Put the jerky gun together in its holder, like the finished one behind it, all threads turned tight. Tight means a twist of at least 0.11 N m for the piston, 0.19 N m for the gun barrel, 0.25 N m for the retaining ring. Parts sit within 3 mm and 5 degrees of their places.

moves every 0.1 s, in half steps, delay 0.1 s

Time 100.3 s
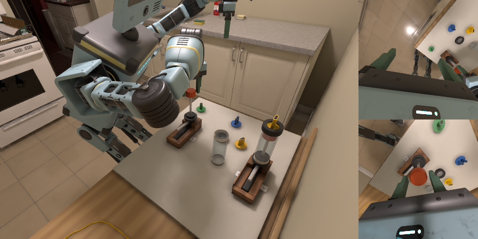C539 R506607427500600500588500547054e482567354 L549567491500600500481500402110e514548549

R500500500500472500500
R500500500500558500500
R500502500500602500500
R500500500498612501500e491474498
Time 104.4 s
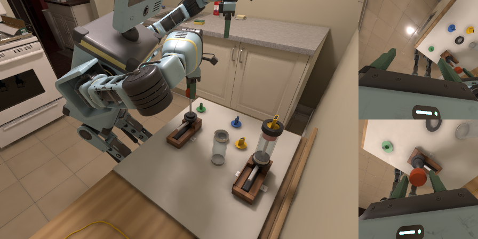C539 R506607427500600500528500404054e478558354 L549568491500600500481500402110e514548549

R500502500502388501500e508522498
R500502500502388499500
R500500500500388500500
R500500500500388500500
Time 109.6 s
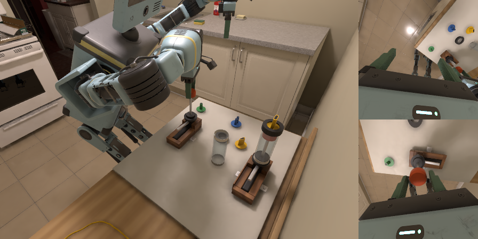C539 R506607427500600500472500404054e477555354 L549567491500600500481500402110e514548549

R500500500500392500500e506512498
R500500500502392499500
R500500500502394499500e506516498
R500502500500394500500
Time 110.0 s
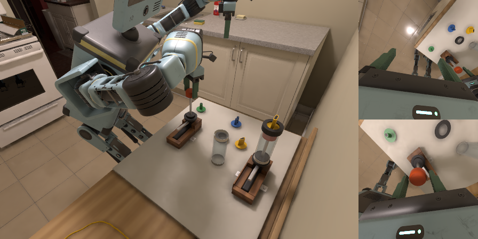C539 R506607427500600500557500418054e478558354 L549567491500600500481500402110e514548549

R500500500500392500500
R500500500501392502500e508522498
R500500500502394501500
R500500500502394499500
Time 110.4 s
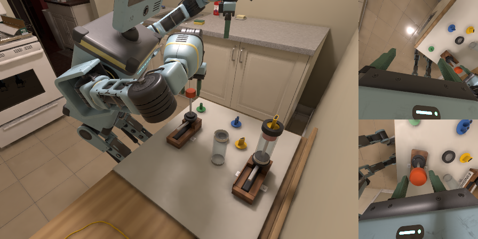C539 R506607427500600500599500483054e480563354 L549568491500600500481500402110e514548549

R500500500500392500500e509520504
R500502500500406500478
R500500500500482500500
R500500500500560500500
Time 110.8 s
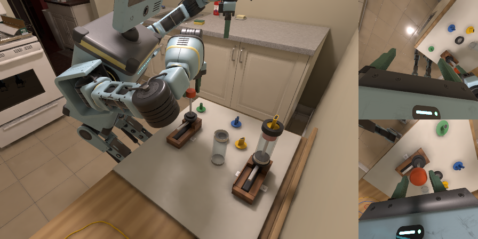C539 R506607427500600500583500555049e482568354 L549567491500600500481500402110e514548549

R499500498498600501500e491476498
R499500498498608501500
R500500500498608501500
R500500500500608500500e490474501
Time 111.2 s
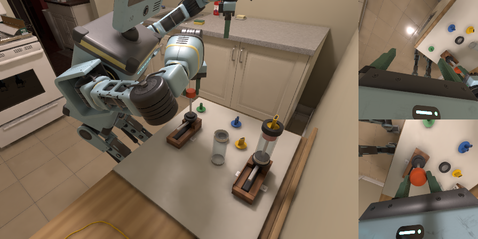C539 R506607427500600500600500500042e481565354 L549567491500600500481500402110e514548549

R499500498498608501500
R500500500498608501500
R500500500498606501500e490474503
R500498500498606501500
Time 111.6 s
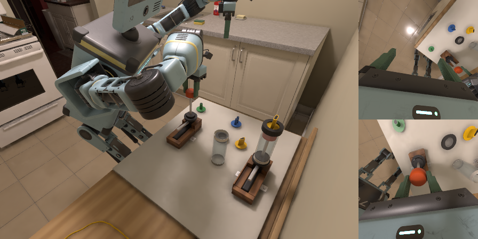C539 R506607427500600500569500428042e479560354 L549568491500600500481500402110e514548549

R500498500498606501500
R500498500498608501500e489472505
R500498500498608501500
R498498499498608501500
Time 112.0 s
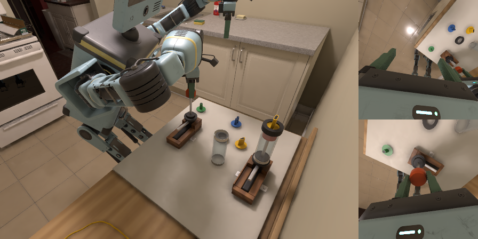C539 R506607427500600501498501400042e477554354 L549568491500600500481500402110e514548549

R498498499498608501500e486468508
R500498500498608501500
R500498500496606501500
R498498501497608503500
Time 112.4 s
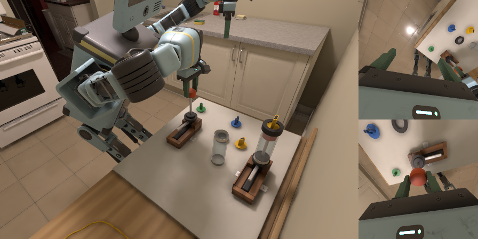C539 R506607427501600501427501431042e474548355 L549568491500600500481500402110e514548549

R498498501499608502500e485466513
R499498498498602501500
R499498498498566501500
R498500499501528502500
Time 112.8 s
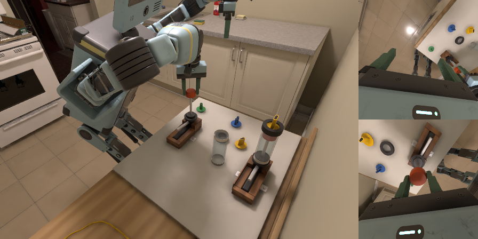C539 R506607427501600500400501500042e471542358 L549567491500600500481500402110e514548549

hold
hold
R500498500498502501518
R500496500
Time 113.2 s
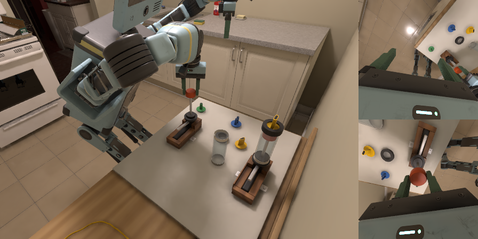C539 R506607427500600501401500512042e470541358 L549568491500600500481500402110e514548549

hold
R500490500
R500462500
R498438501e494498495
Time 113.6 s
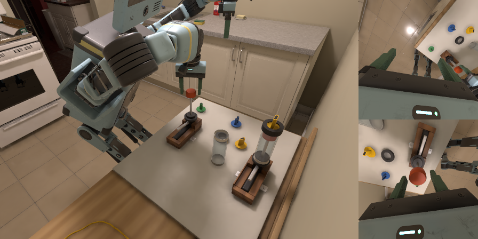C539 R506606427500600500401500513060e470540358 L549567491500600500481500402110e514548549

R498454501e500506494
R499484498
hold
hold
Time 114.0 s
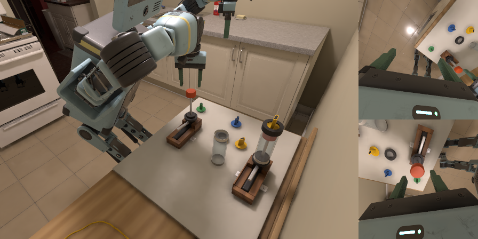C539 R506597427500600500401500513060e470540358 L549567491500600500481500402110e514548549

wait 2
R502502499
hold
R502502499
hold
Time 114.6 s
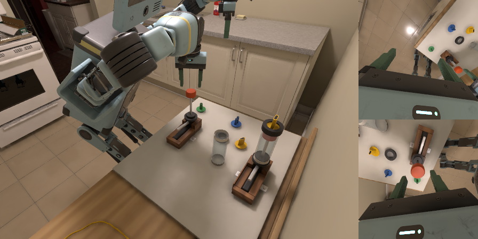C539 R506597426500600500401500513060e470540358 L549567491500600500481500402110e514548549

hold
hold
R519486465500486500518
R538474431500474500500
R547478411502468501500
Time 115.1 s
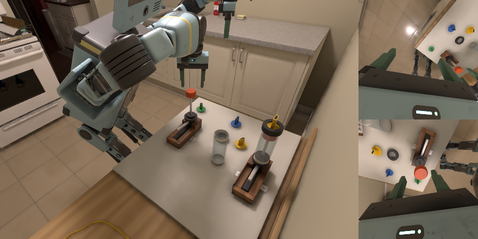C539 R509595422500600500400500506072e469541356 L549567491500600500481500402110e514548549

R547488411501468502500
R549494411500468500500
R550500413499468498500
R548514413499470498500
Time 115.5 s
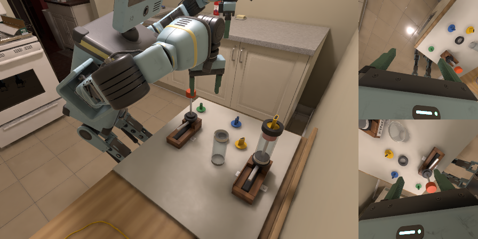C539 R519593403500600501402500482078e466548348 L549568491500600500481500402110e514548549

R544530416500470500500e493528477
R540548424500468500500
R535564436499468498500
R527582450498468499500
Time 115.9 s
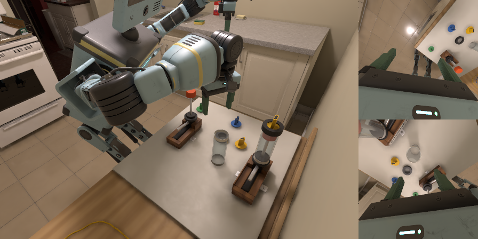C539 R528600385499600501408500460078e464555342 L549567491500600500481500402110e514548549

R520584463499472498500
R511554480500482500500
R503518495
hold
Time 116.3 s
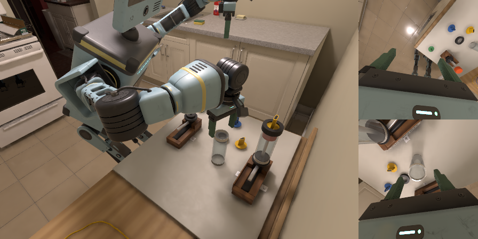C539 R532614378499600500416500445078e465564339 L549568491500600500481500402110e514548549

hold
hold
hold
R502538499
R502576501
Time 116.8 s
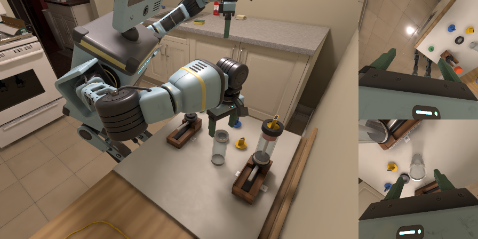C539 R532614379500600500416500445078e465564339 L549567491500600500481500402110e514548549

R501586502e505530494
R500570500500500500491e503520497
R500546500
R500522500499500498469
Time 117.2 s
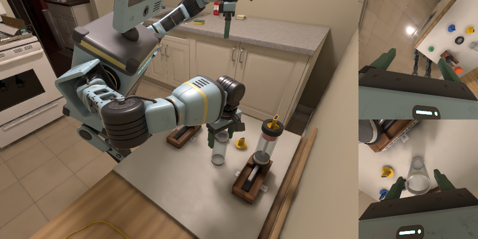C539 R532630379499600500416499445073e466569338 L549568491500600500481500402110e514548549

R500510500
hold
hold
hold
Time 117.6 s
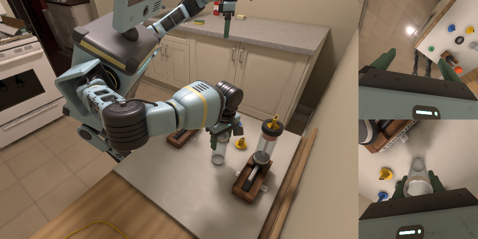C539 R532633379500600500416500445051e466570338 L549567491500600500481500402110e514548549

R500460500501486502490
R501414502501470502500
R499390504500464500500
R497392505500464500500
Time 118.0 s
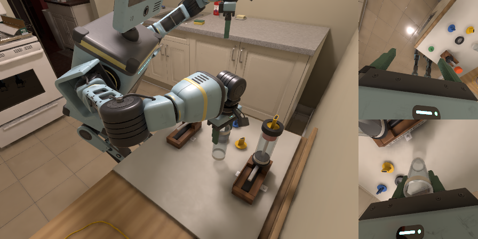C539 R532624379500600500422500437051e466568338 L549568491500600500481500402110e514548549

R495392506500464500500
R496394509502464499500e499456517
R495394512502464499500e500454521
R492394515500466500500e501454525
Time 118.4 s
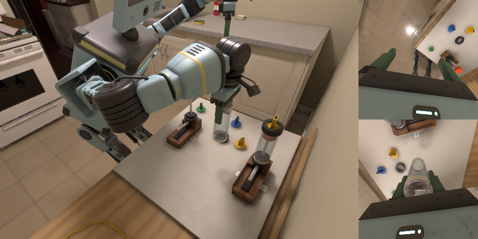C539 R531598381500600500445500417051e465559341 L549567491500600500481500402110e514548549

R487396520500466500500
R485398527500464500500
R481404535500464500500
R476412547500464500500
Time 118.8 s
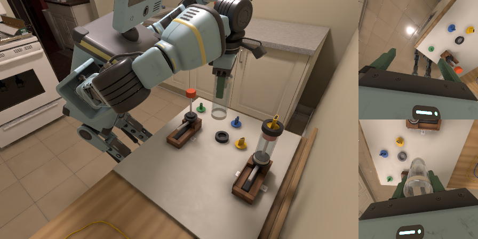C539 R528576386500600500469500405051e466550347 L549567491500600500481500402110e514548549

R466430562500464500500
R458452577500466500500
R452480585500466500500
R451500589502464499500e504482520
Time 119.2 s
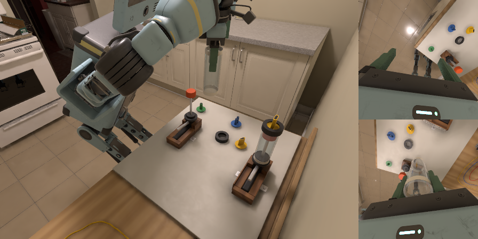C539 R522563398500600500491500400051e468543354 L549567491500600500481500402110e514548549

R451516589502464499500
R450528587500466500500
R455546582500466500500
R462554569501466502500
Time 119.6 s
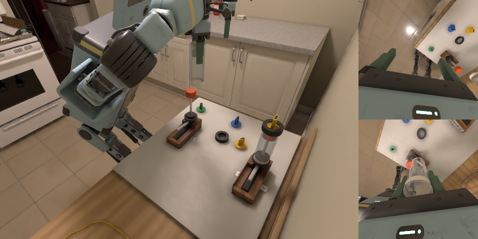C539 R511566417501600499518499402051e469540358 L549567491500600500481500402110e514548549

R476538540502478501500
hold
R500500500
hold
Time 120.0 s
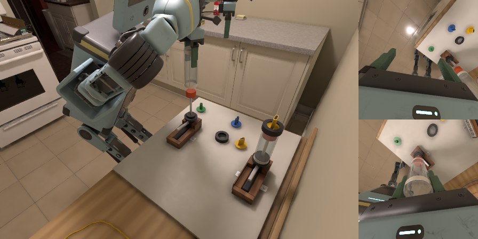C539 R506574427500600500534500406051e473542360 L549568491500600500481500402110e514548549

R500502500
R502512499
R501524498
R501532498
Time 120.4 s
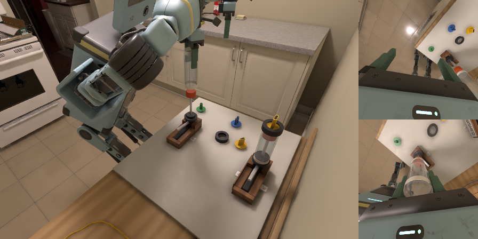C539 R506575426500600500533500406051e473542359 L549567491500600500481500402110e514548549

R499534498
R500544500
R500558500e505518490
R500574500
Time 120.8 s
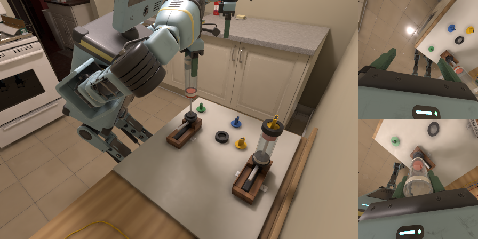C539 R506584426500600500533500406051e474546357 L549567491500600500481500402110e514548549

R498584501
R498584501498500501500
R500574500
R500558500
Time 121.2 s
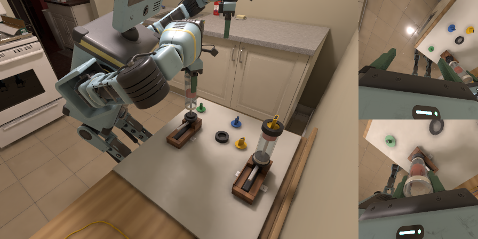C539 R506602426500600500533500406051e476553355 L549568491500600500481500402110e514548549

R500540500
R498528501
R498520501
R500510500
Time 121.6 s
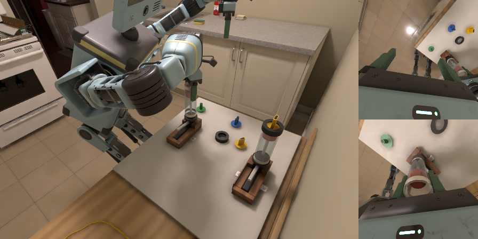C539 R506610426500600500533500406051e478558354 L549567491500600500481500402110e514548549

R500504500
hold
hold
R502504499500546500500e495486504
R502504499500590500500
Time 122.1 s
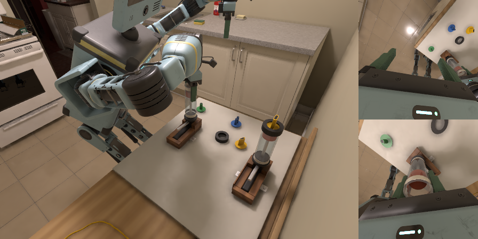C539 R506611427500600500530500405051e478558354 L549567491500600500481500402110e514548549

R502504499500608500500
R500502500498610499500e490470507
R500502500498612499500
R502502499498612501500
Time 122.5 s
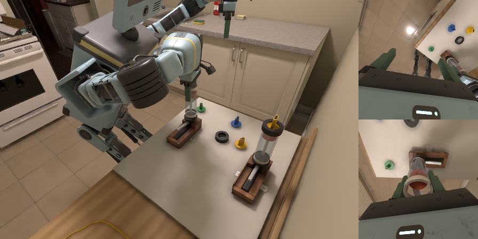C539 R506611427500600500453500412051e476553355 L549567491500600500481500402110e514548549

R502502499498610501500e488470510
R500502500498610501500
R500502500498610501500
R499502498498602501500e487470512
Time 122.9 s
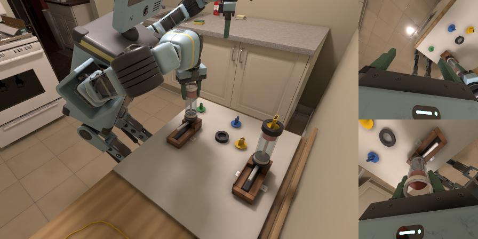C539 R506611427500600500404500474051e473547356 L549568491500600500481500402110e514548549

R499502498498564501500
R499502498498524501500
hold
hold
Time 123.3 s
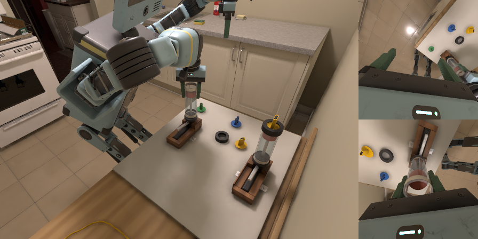C539 R506611427501600500401501512051e472543358 L549567491500600500481500402110e514548549

R499502498498454501513
R499502498498406501500
R499502498500386500500
R500500500501388502500e512528490
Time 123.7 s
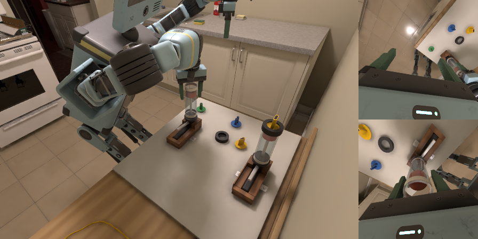C539 R506611427500600500405500469064e473546357 L549567491500600500481500402110e514548549

R500500500500388500500
R500500500500388500500
R500500500500388500500e510524493
R500500500502388499500
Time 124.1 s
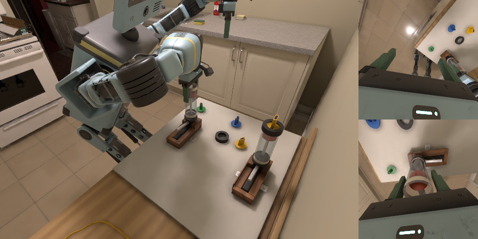C539 R506611427500600500459499409064e476552355 L549567491500600500481500402110e514548549

R500500500502388499500
R500502500500388500500e509524495
R500500500500386500500
R500500500500386500500
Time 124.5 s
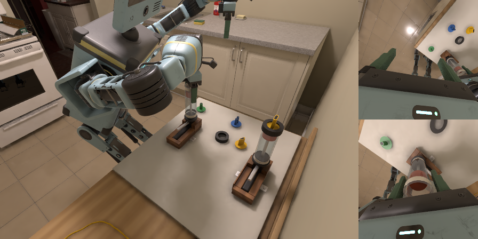C539 R506611427500600500540500408064e478557354 L549568491500600500481500402110e514548549

R500500500501388502500
R500500500501388502500e508520500
R500500500502388499500
R500500500502388499500
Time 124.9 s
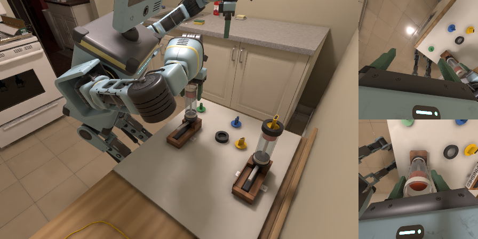C539 R506611427500600500595500468064e480563354 L549567491500600500481500402110e514548549

R500502500500388500500e506518498
R502500499500388500500
R500500500501388502500
R500500500501388502500
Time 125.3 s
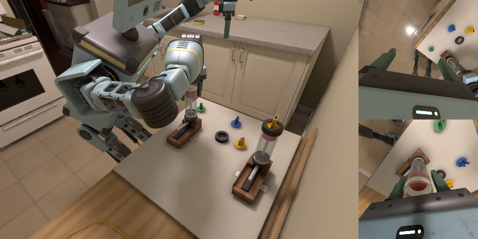C539 R506611427500600500588500548064e481567354 L549567491500600500481500402110e514548549

R500500500502386499500e504516501
R500500500502402499478
R500500500500480500500
R500502500498564501500
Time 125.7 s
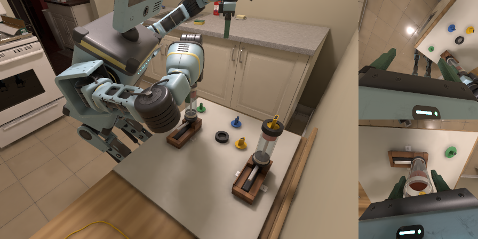C539 R506611427500600500535500594064e483571354 L549567491500600500481500402110e514548549

R500500500498604501500
R500500500500612500500e491476496
R500500500499612498500
R498500501500612500500
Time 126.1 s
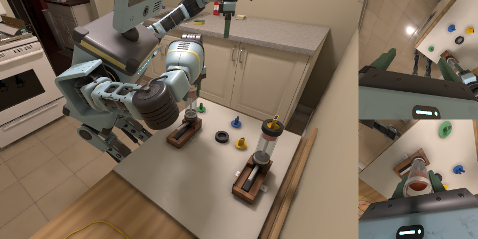C539 R506611427500600500589500546051e482568354 L549567491500600500481500402110e514548549

R498500501500614500500
R500500500498614501500e492474500
R500500500498612501500
R500500500498612501500
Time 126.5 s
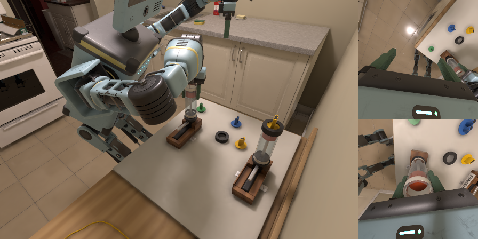C539 R506611427500600500593500465050e480564353 L549567491500600500481500402110e514548549

R500500500498612501500e492476502
R500500500498614501500
R500500500498614501500
R500500500498612501500e492472507
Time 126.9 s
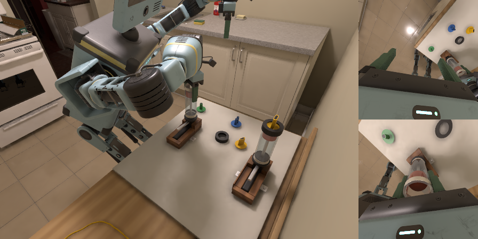C539 R506612427500600500536500407050e478559354 L549568491500600500481500402110e514548549

R500500500498612501500
R500500500498612501500
R500500500500612500500e487470506
R500500500500614500500
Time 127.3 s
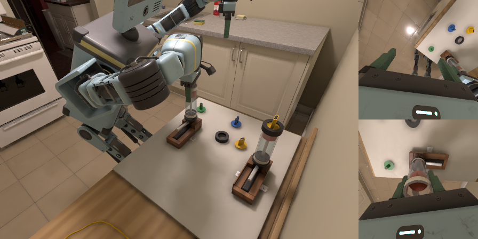C539 R506612427500600500465500406050e477554355 L549567491500600500481500402110e514548549

R498500501499614502500
R498500501499612502500
R498500501499612502500e487466512
R498500501499606502500
